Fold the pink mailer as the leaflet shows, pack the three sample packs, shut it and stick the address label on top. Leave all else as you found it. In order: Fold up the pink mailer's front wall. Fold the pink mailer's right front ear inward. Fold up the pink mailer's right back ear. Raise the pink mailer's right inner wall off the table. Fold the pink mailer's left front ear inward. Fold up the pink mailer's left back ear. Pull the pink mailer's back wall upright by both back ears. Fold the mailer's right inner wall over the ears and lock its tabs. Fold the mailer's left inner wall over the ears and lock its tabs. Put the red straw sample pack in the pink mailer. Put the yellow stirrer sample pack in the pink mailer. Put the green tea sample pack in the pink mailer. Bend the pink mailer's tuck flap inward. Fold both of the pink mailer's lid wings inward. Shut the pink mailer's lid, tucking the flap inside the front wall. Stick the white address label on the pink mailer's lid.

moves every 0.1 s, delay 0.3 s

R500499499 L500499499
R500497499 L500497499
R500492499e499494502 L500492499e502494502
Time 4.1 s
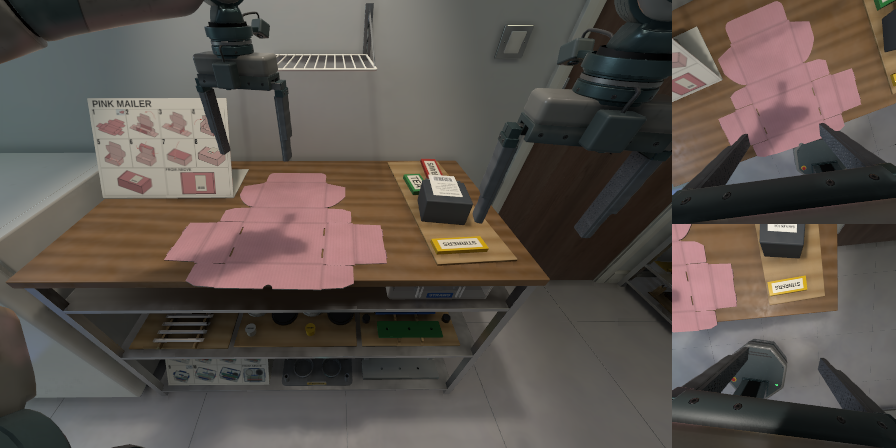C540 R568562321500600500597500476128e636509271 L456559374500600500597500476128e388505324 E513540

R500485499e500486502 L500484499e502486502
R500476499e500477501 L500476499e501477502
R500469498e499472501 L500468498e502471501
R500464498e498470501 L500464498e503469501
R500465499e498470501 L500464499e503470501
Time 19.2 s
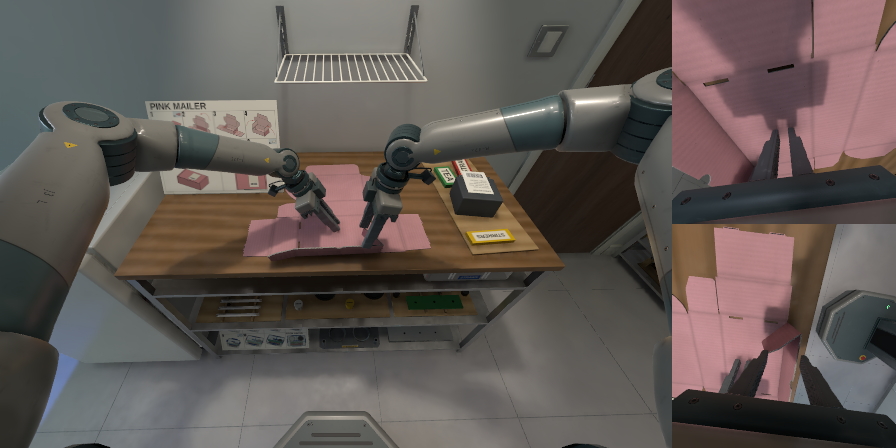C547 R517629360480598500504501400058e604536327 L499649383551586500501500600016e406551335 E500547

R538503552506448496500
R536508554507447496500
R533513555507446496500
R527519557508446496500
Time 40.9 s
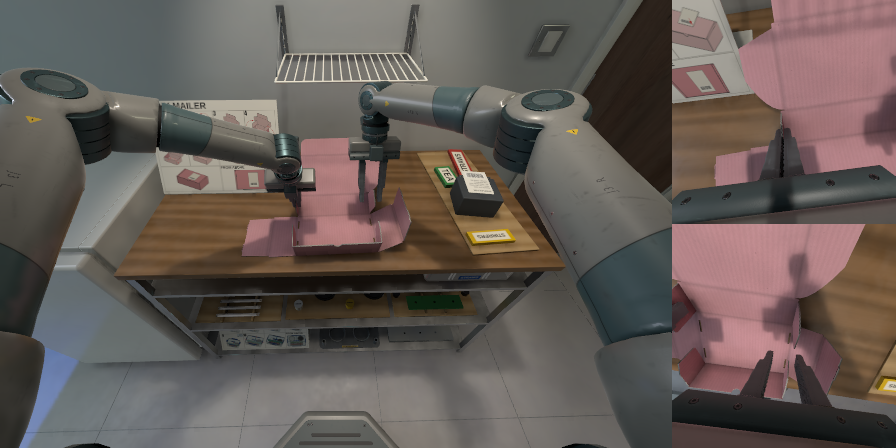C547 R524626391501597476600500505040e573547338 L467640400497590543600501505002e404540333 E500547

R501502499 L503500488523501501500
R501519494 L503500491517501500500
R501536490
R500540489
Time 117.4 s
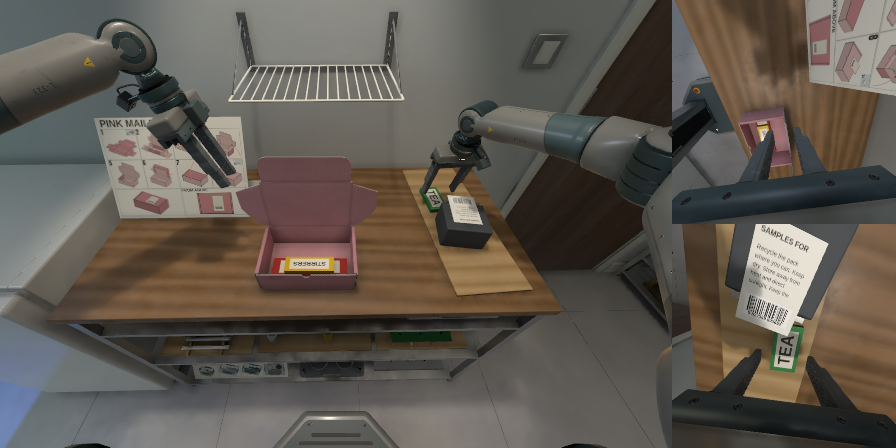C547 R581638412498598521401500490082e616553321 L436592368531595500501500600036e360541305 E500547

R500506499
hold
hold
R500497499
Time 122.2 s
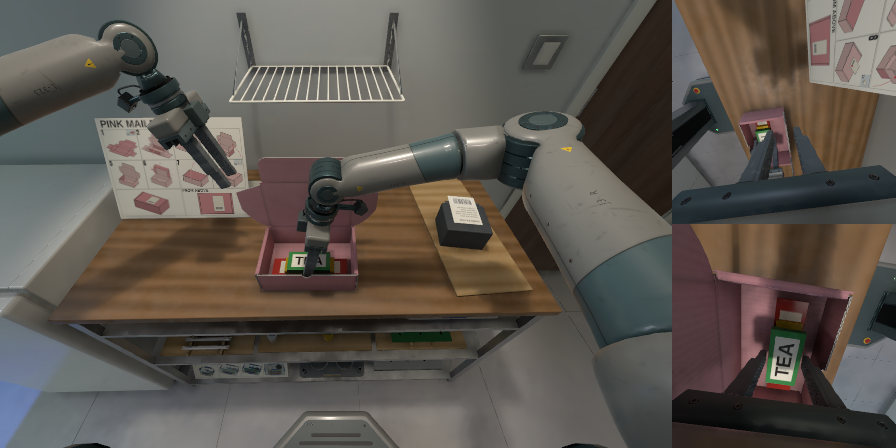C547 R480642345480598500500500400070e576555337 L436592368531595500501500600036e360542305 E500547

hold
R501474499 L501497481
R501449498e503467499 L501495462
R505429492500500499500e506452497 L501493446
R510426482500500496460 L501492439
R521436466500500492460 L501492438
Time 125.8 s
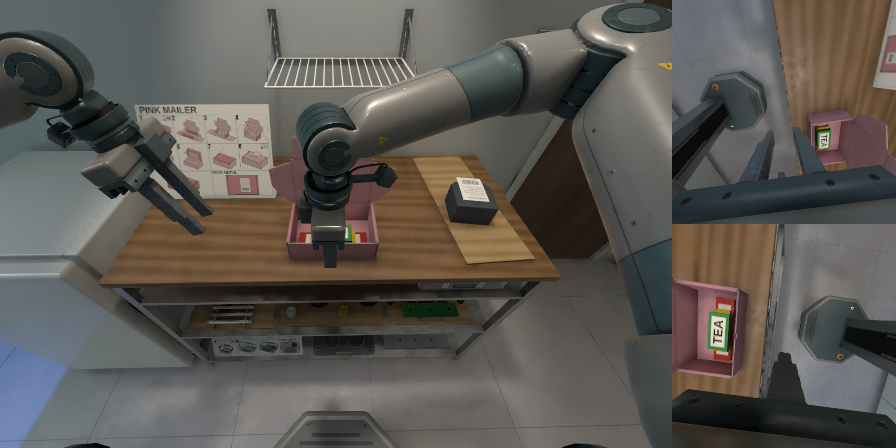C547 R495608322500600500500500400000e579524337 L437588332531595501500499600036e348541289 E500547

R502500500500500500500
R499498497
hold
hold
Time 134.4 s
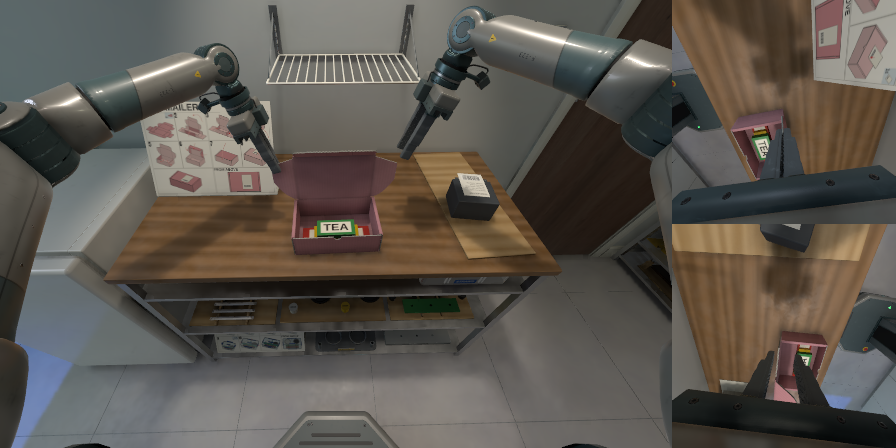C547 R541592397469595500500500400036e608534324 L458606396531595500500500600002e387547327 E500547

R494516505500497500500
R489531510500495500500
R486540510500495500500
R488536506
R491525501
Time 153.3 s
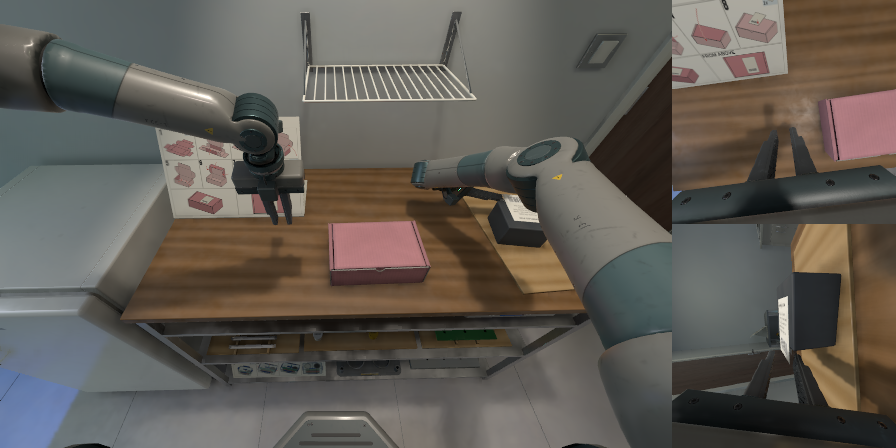C547 R628628398597523495479595521034e586564334 L466614356499598517600500504022e389518322 E500547

R501497498
R501492499
R499485497
R491470485
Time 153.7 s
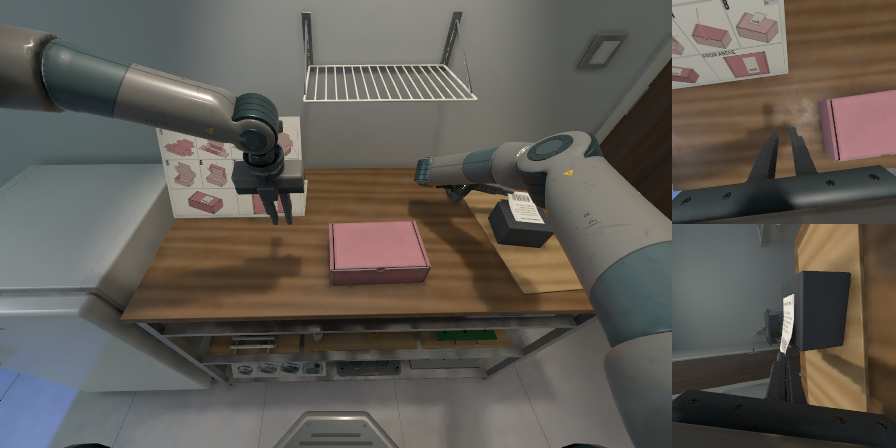C547 R630626397597523496478595521000e589562333 L466614356499598517600500504022e389518322 E500547

R483459469
R477458449
R475466433501501500500e525453489
R476476423502502501500e517449489
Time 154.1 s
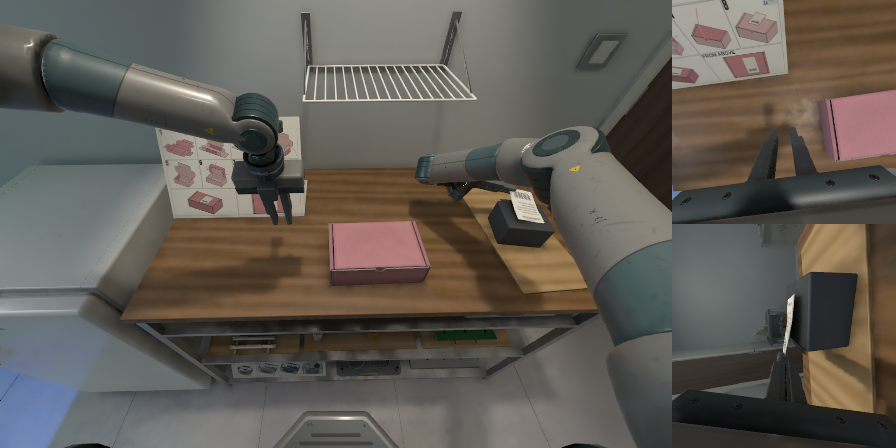C547 R629622397597523496478595521000e590559333 L466614356499599517600500504022e389518322 E500547

R477483421504504504500e512450489
R481487428510510514500e522455483
R483490438517515524500
R484492448523520532500
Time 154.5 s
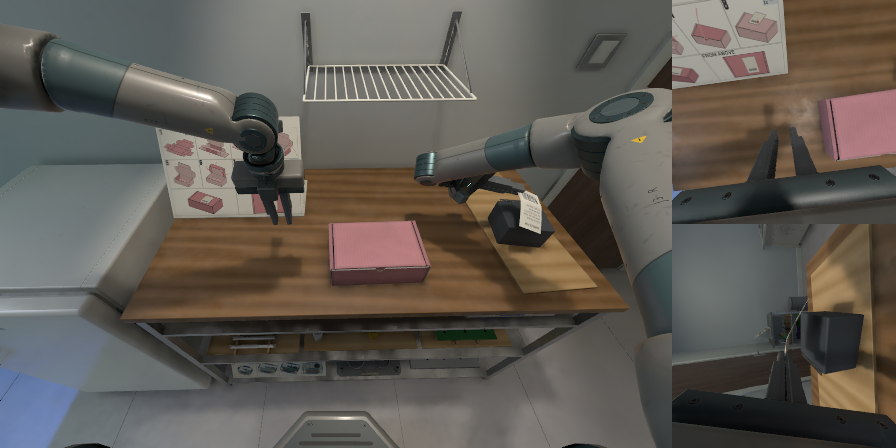C547 R623612383597523497478595521000e600543330 L466614356499599517600500504022e389518322 E500547

R482493453525523535500
R478494458525525536500
R473494462524526537500
R467495467522528537500
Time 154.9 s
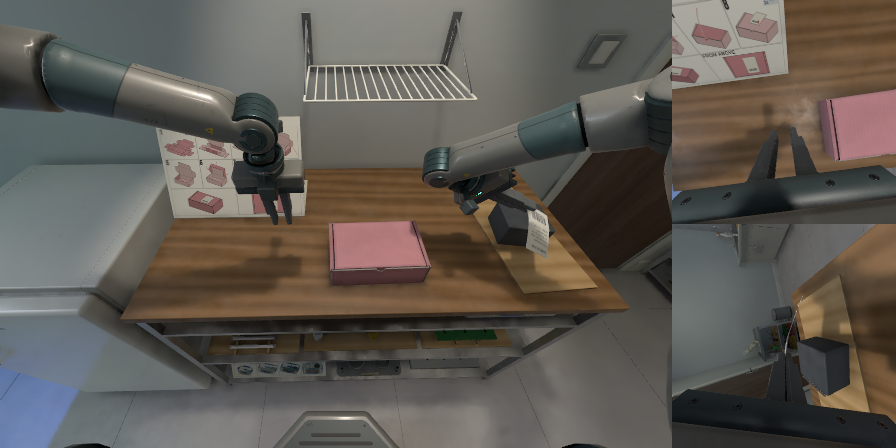C547 R616608360590543493463585538000e610530322 L466614356499599517600500504022e390518322 E500547

R462495472519529538500
R458497477515530538500e541506458
R455497483512531538500e536509461
R453498489508533538500e530514467
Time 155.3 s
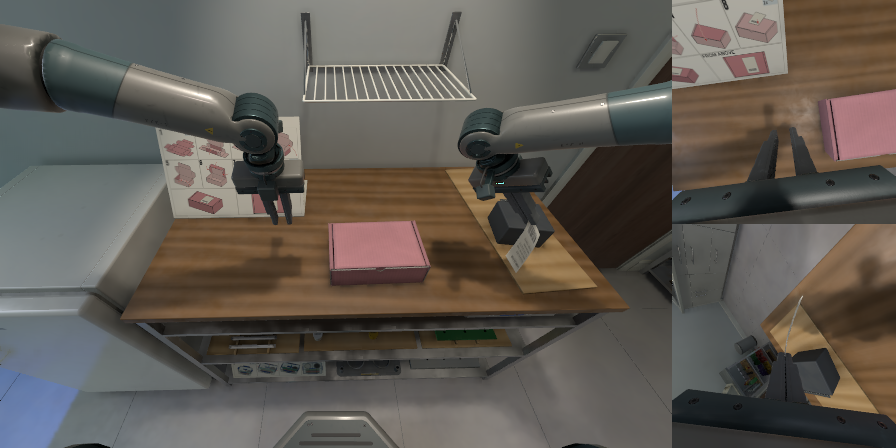C547 R610607350568572488450558565000e628526307 L466614356499598517600500504022e389518322 E500547

R452499493503534537500e525516472
R451499497498535537500
R451499499494536536500
R451499500489536535500
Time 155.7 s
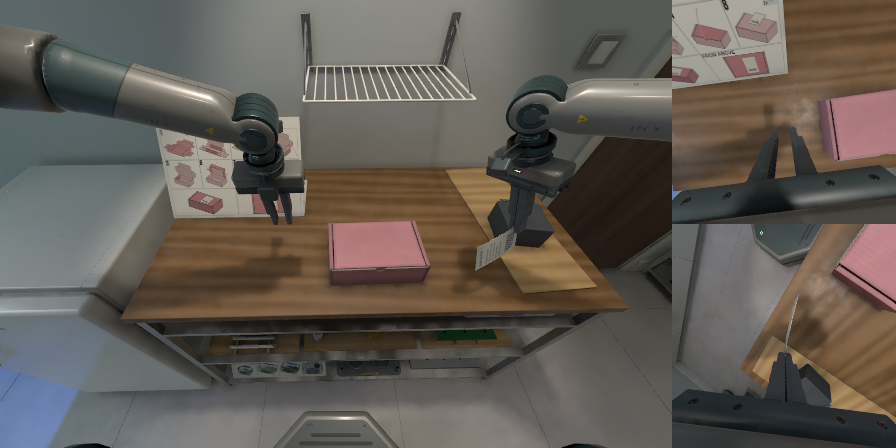C547 R598607343531594487458526587000e641528295 L466614356499598517600500504022e389518322 E500547

R453499499484537533500
R454499499479537531500
R454499500475536529500 L503499499
R455500500471536527500 L523499502498500500500
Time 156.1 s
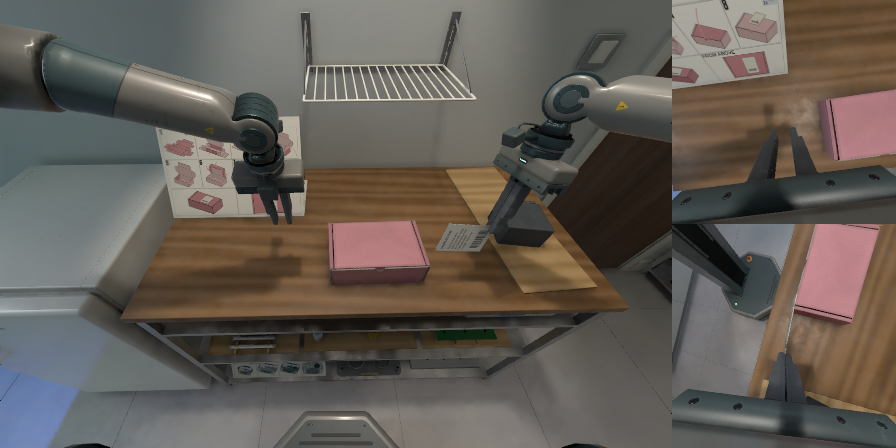C547 R581607342483597481488517598000e646534288 L466614357499598517600500504022e389518322 E500547

R456500500468535525500 L547499505496500500500
R457501500465535523500 L567500507495500500500e564503528
R459501501462534522500 L578500507494500500500e573505528
R459502500459534520500 L581499508494500499500e577508525
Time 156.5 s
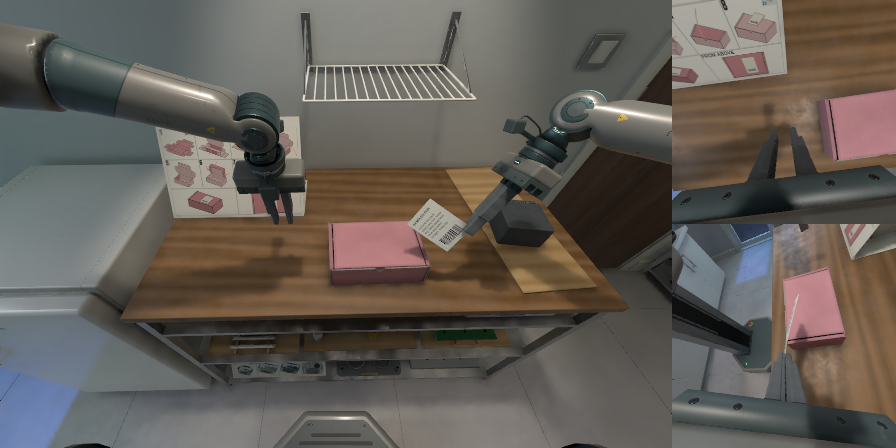C547 R567607341446580474516541590000e648542287 L467613357499599517600500504022e391518323 E500547

R459503500457533518500 L581499507494500499500e577512521
R459505499454532517500 L580499507494500499500e577515517
R460509500454530515500 L580499507494500499500e579517513
R461519499457526513500 L581499508494500499500
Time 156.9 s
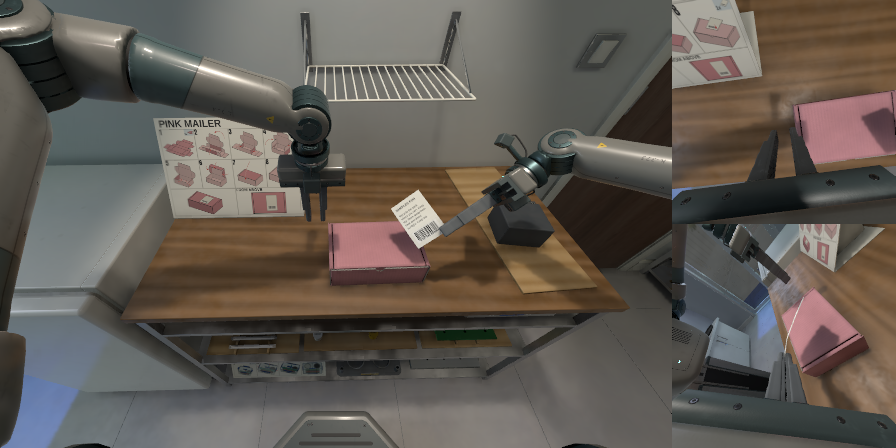C547 R554608341420553472530576558000e648550287 L489614359499599511600501504022e411519331 E500547

R462527499463522511500 L577500507494500499500
R472525499475515507500 L557499505
R483516499 L533499502
R492506499494504501500
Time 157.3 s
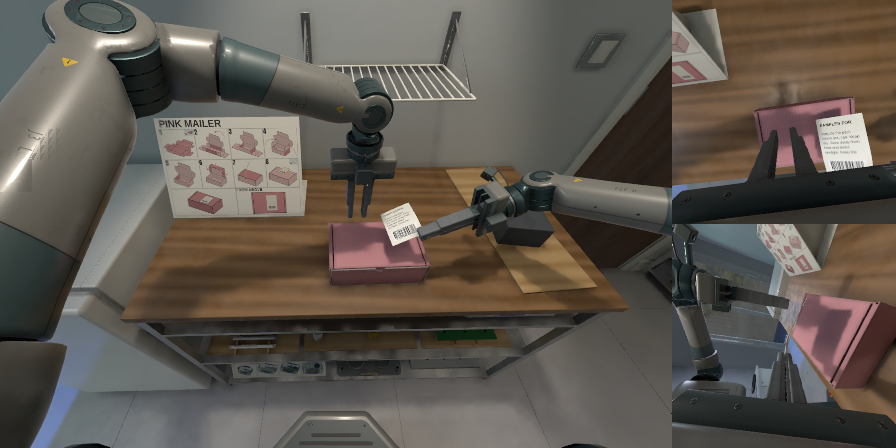C547 R542610341405527482526596507000e648558287 L514614362499600503600501504022e435524336 E500547

hold
hold
hold
hold
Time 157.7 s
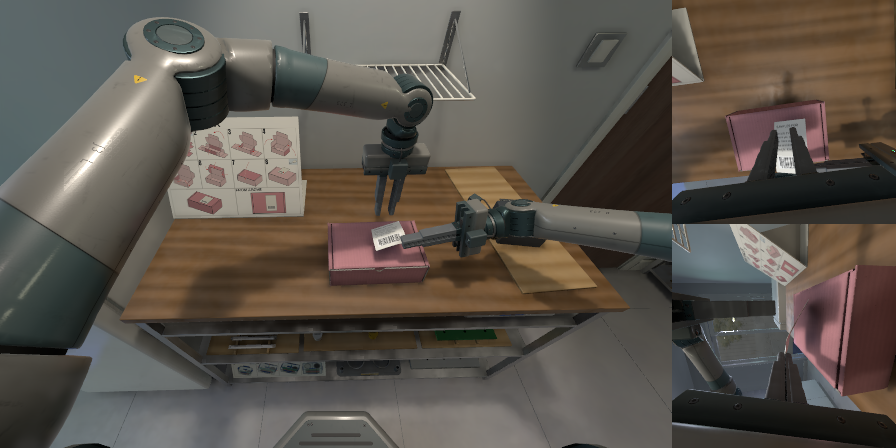C547 R535616341402517489519597483000e646565288 L527614363499600499600501504022e449528336 E500547

hold
R498499499 L498499499
L496499500
hold
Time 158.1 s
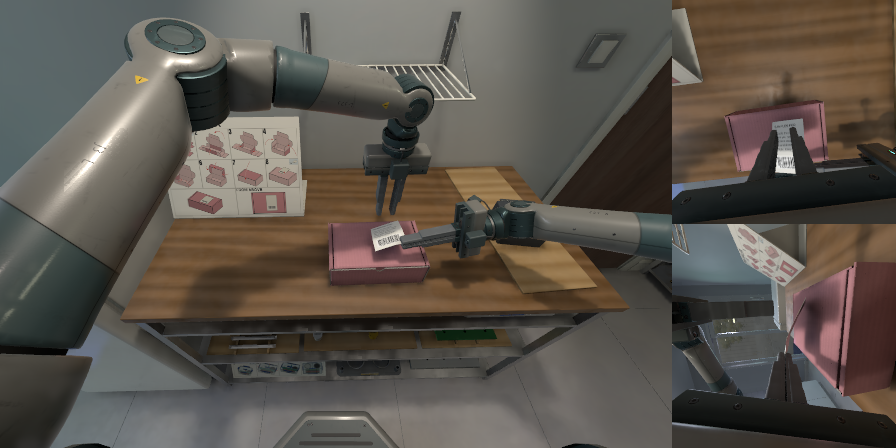C547 R535617341402517489519596481000e647565288 L528614363499600500600501504022e450528336 E500547

hold
hold
hold
R498512496501503500500 L499513499
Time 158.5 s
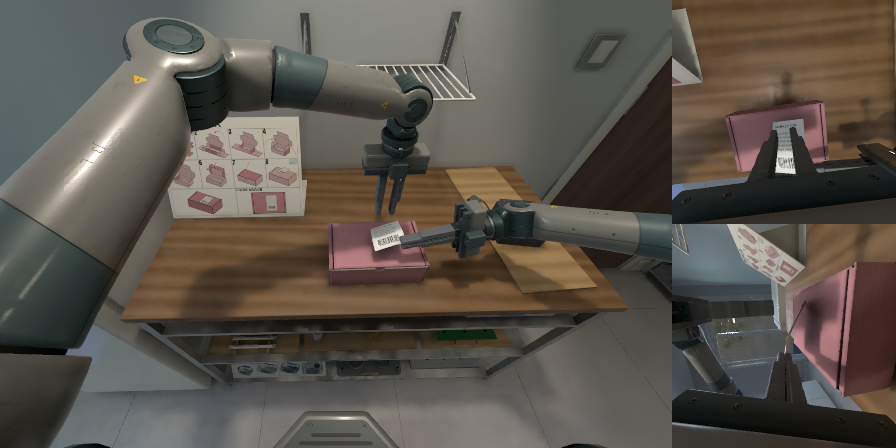C547 R535617341402517489519596482000e647565288 L528614364500600500600500504022e449528336 E500547

R498525493500505500500 L498526499
R498531493500506500500 L498538499
R499527495 L498540499
R499518497 L498537498
R499511498 L498531499
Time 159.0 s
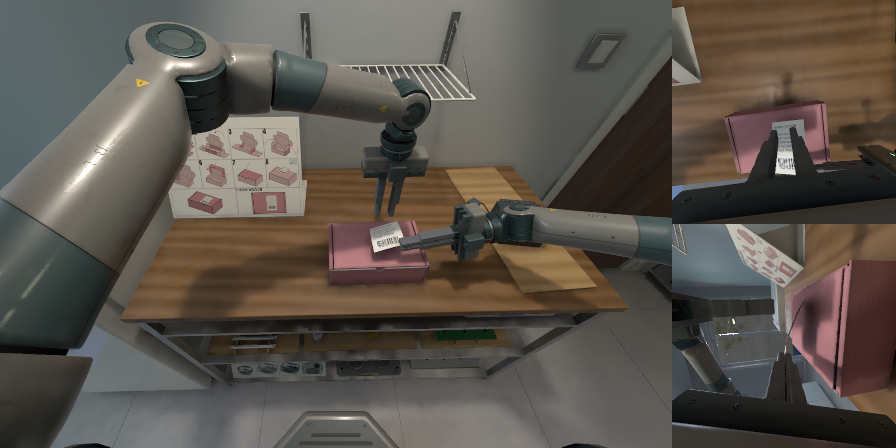C547 R534619341402517491519596482000e647566288 L528617364500600500600500504022e449530337 E500547

L499525498
L499519499e505512501
L499513499
hold
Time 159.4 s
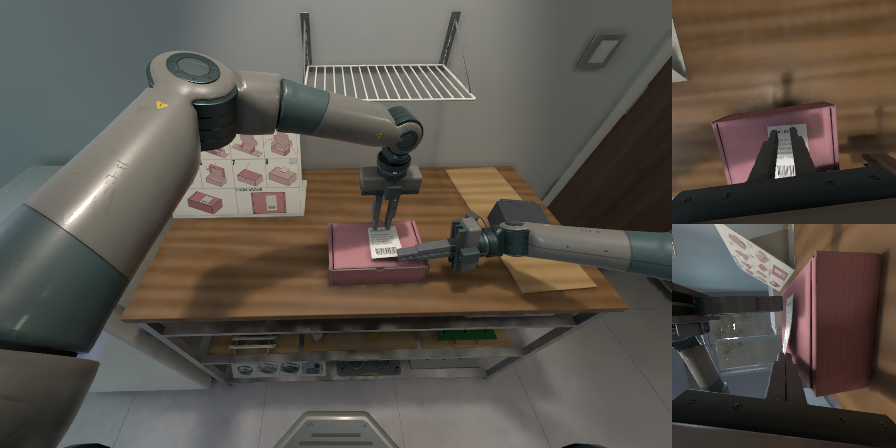C547 R534627339402517495518596481000e647570287 L527629364499600500600501504022e450537338 E500547

R499500499
hold
hold
hold
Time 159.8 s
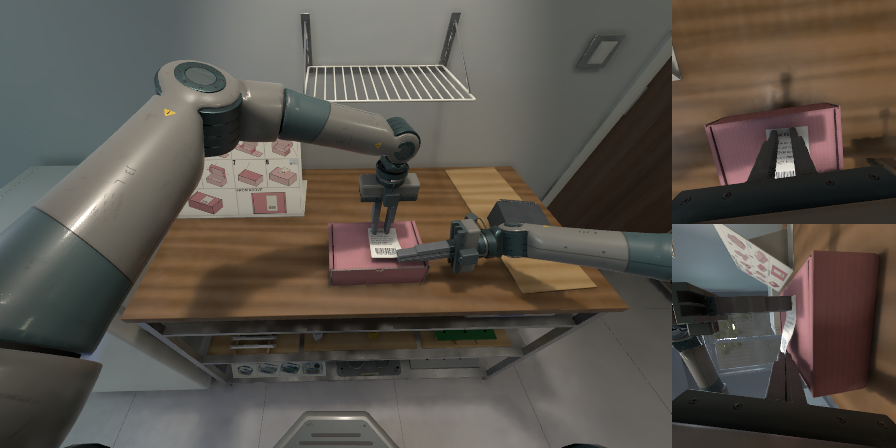C547 R534628340402517495518597481000e647571287 L528632364500600500600500504022e450539338 E500547

R499499499500499500513
hold
hold
R500499500500500500500
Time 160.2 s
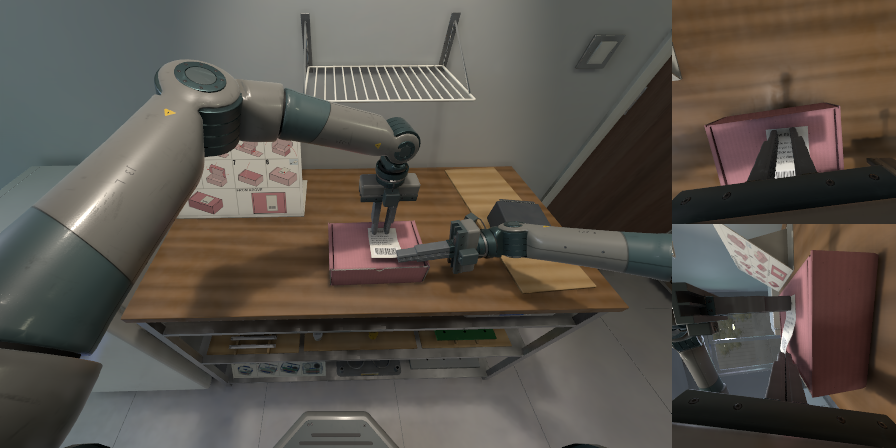C547 R534628340402517495518596481000e647571288 L528632364500600501600500504022e450539338 E500547

hold
R505497500
R512495500
R523492501
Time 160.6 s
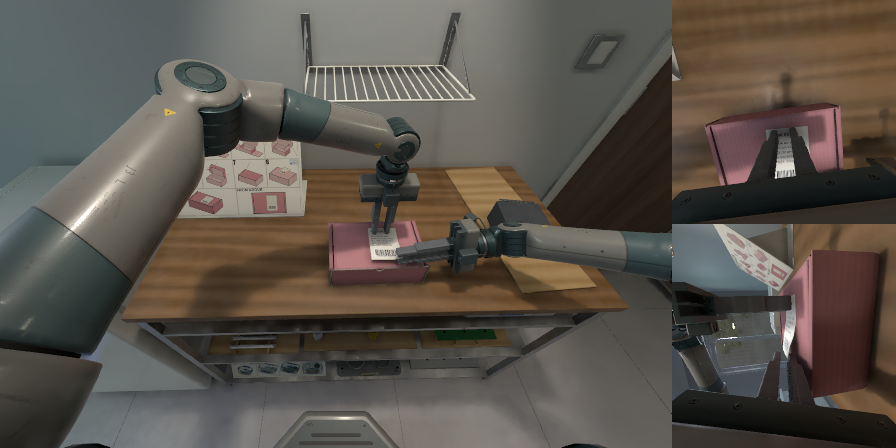C547 R534628340402517494518597481013e646571288 L528632364500600501600500504022e451539338 E500547

R533488502 L499505498
R541475503 L499496497
R545459503 L499488493
R540442502 L500486479
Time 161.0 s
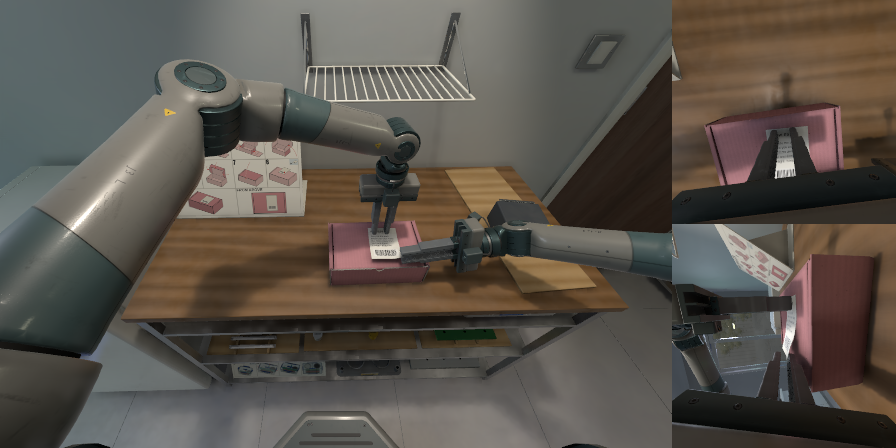C547 R537627340402517495518597481013e648570286 L528632364500600501600500504022e451539338 E500547

R531434499500500500537e515468476 L500488466
R518447498 L500503467
R509469498 L499516479
L499519491
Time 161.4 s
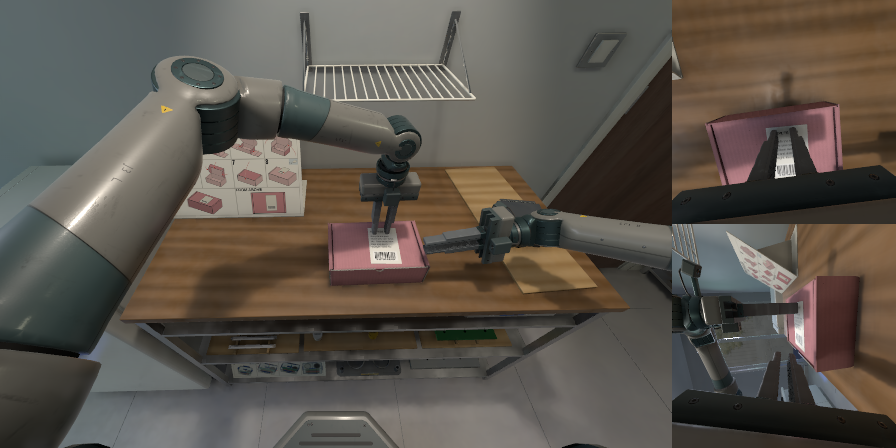C547 R550617341402517495518596481013e652563278 L527631362500600500600500504022e449537337 E500547

L499511497
L499496497
R499499499 L499487493
L500485479e500487498
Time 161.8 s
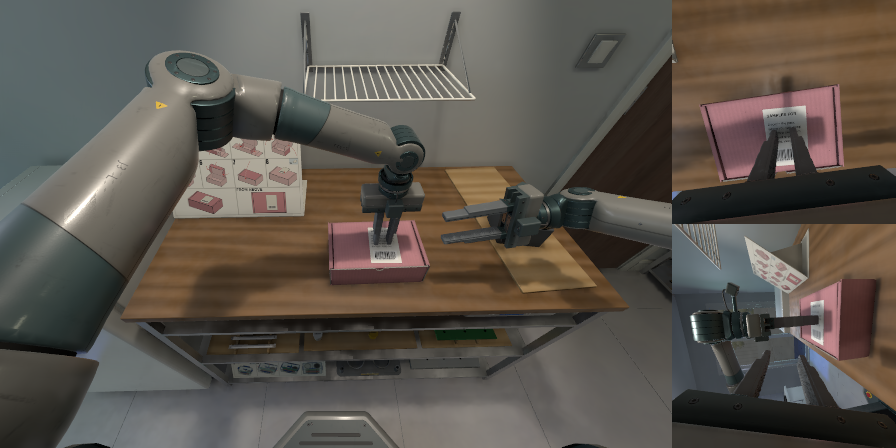C547 R555604341402518495518596481050e655557274 L528632355500600500600500504022e449536338 E500547

L500488467e500486498
L500504468e503495499
L500518479
L500520491
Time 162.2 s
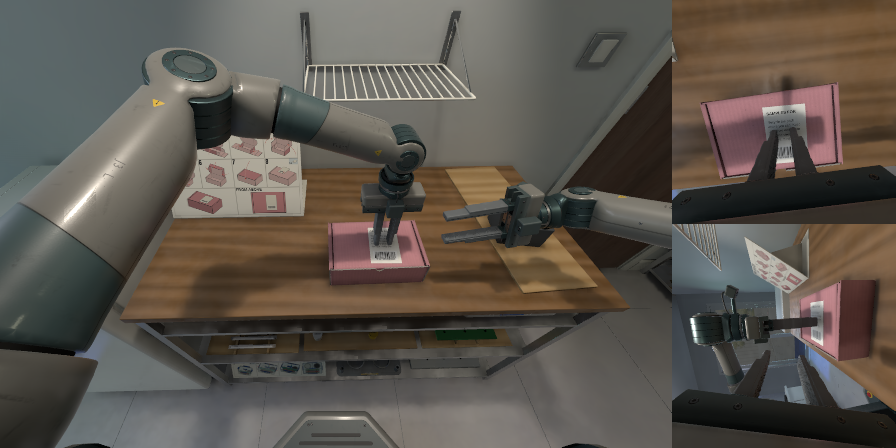C547 R555604341402517495518596480050e655557274 L528631353500600500600500504022e448535337 E500547

hold
hold
hold
hold
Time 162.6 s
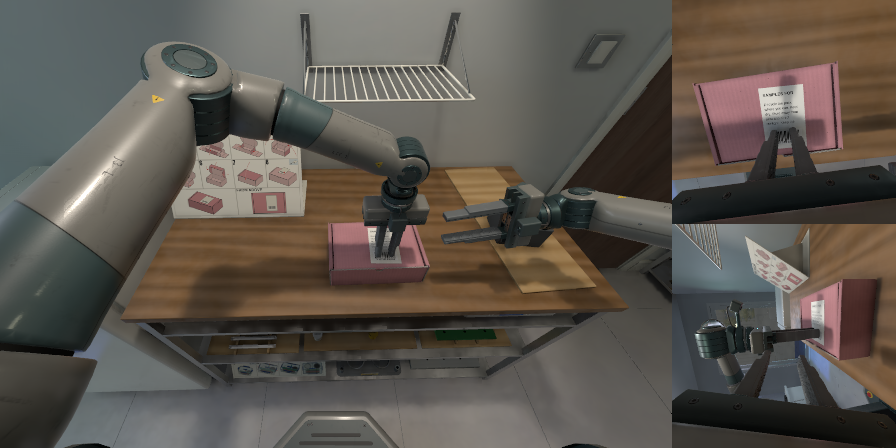C547 R555604341402517495518596481050e655557274 L528633345500600500600500504021e449534338 E500547

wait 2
L498485498
L495464498499500500529
L484446497
L469438495
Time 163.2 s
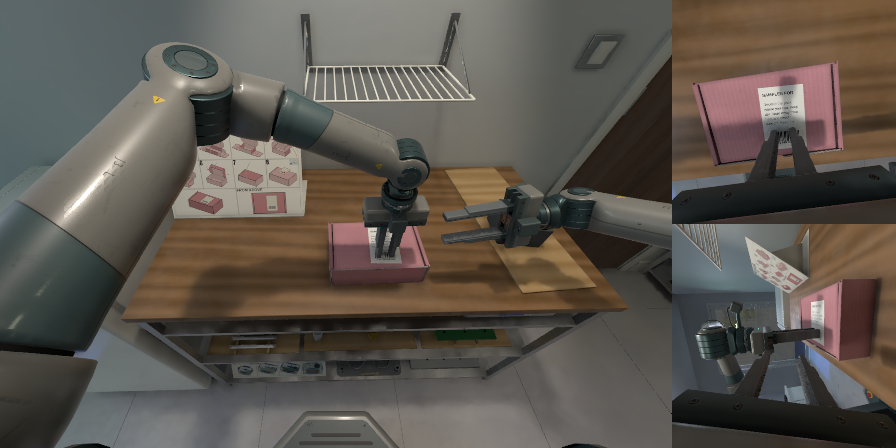C547 R555604341402517495518596481050e655557274 L528633346500600501600500504021e449534338 E500547

L454446492e453463492
L444454491e445467490
L438460491e440472488
L439464491e441477487
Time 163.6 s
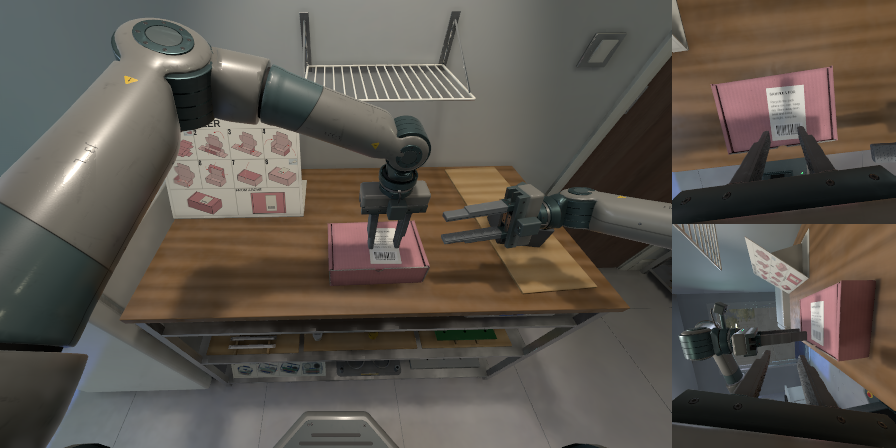C547 R555604341402517495518596480050e655557274 L524621345500600500600500504050e443526336 E500547

L454474493e456486490
L473485494e476492494
hold
L496498498
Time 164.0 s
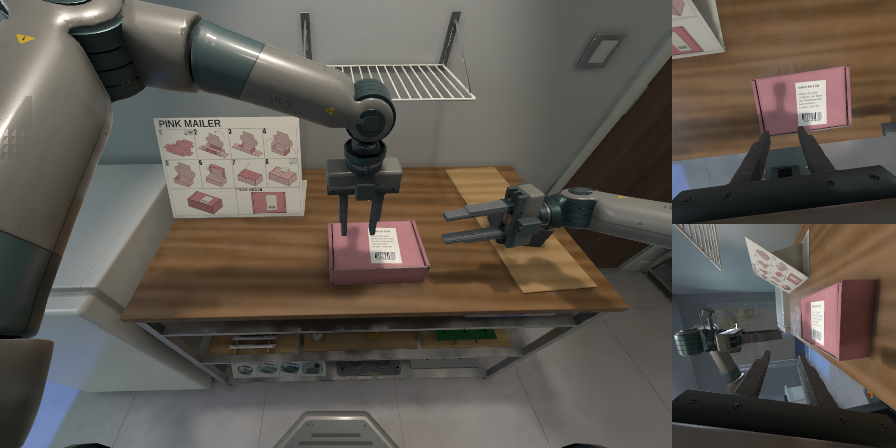C547 R555604341402517495518596481050e655557274 L510609343500600501600500504050e426516333 E500547

hold
hold
L498499499
hold
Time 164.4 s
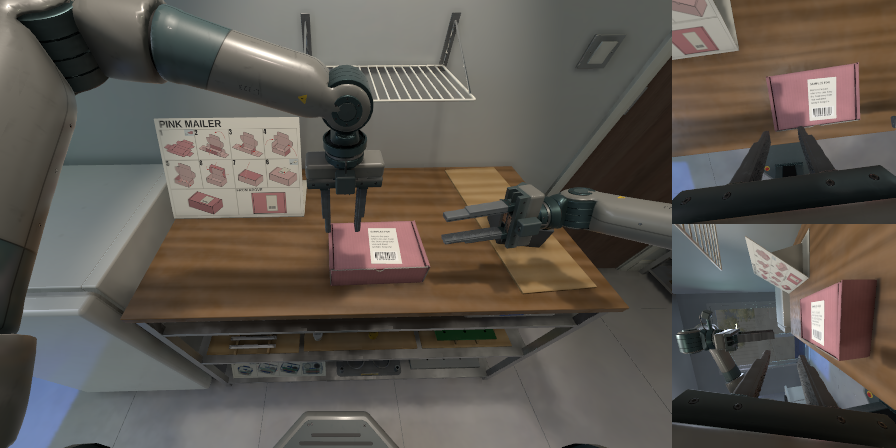C547 R556604341402517495518596481050e655557274 L501604342500600500600500504050e419514331 E500547

hold
hold
hold
hold
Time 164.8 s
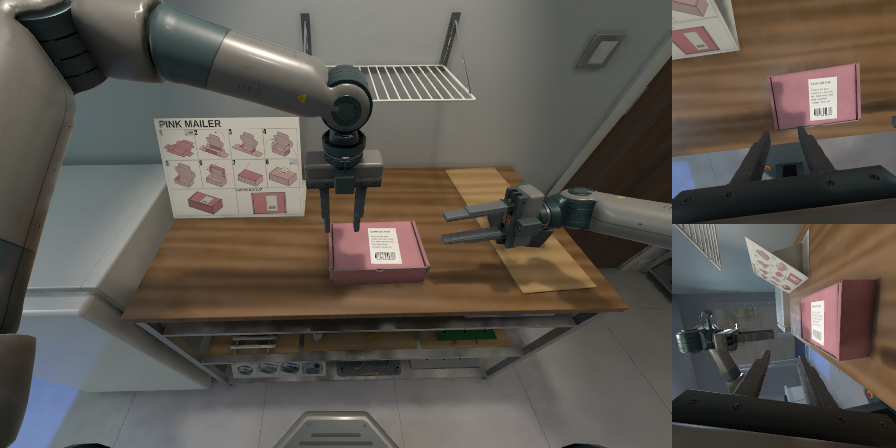C547 R555604341402517495518596481050e655557274 L501604341500600500600500504050e419514331 E500547

hold
hold
hold
hold
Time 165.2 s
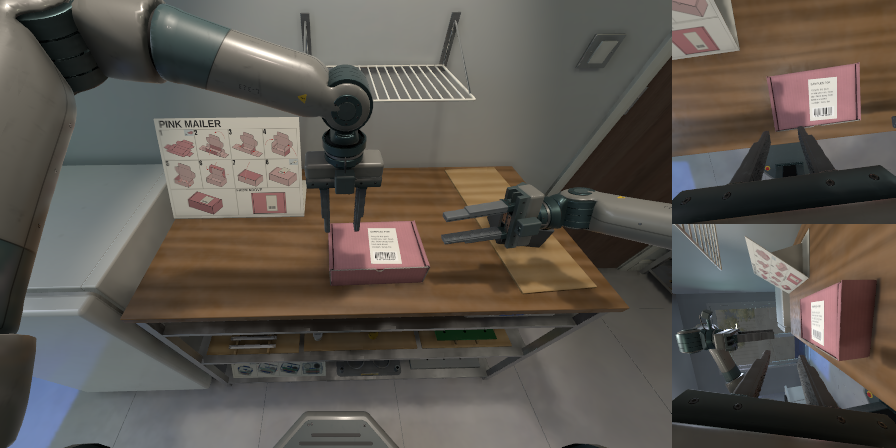C547 R555604341402517495518596481050e655557274 L501604342500600500600500504050e419514331 E500547

hold
hold
hold
hold
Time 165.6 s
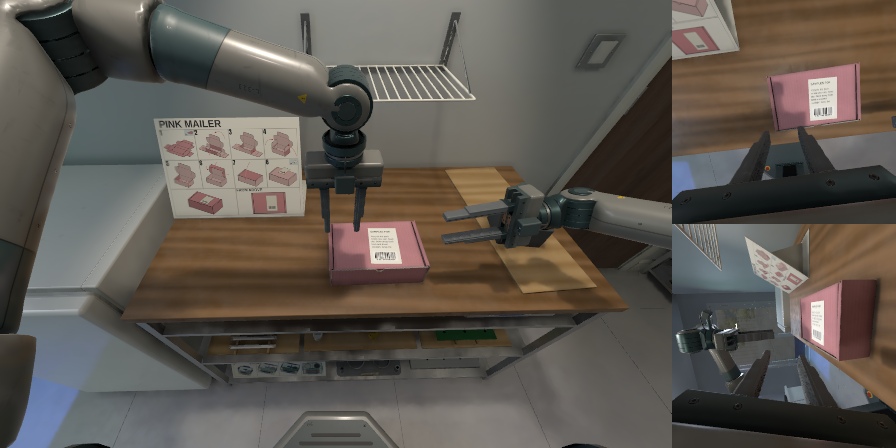C547 R555604341402517495518596481050e655557274 L501604342500600500600500504050e419514331 E500547

done
